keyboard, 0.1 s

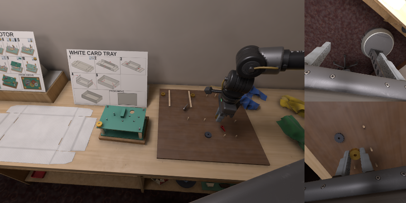R 303 544 392, 0 100 0, 22 0 97, 22. L -510 336 23, 0 100 0, 96 0 29, 110. Base. Head -17 48. Camera 648, 0 75 67, 100 0 0

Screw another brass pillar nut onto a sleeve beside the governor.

R> a22 r4 w3 q5 x22
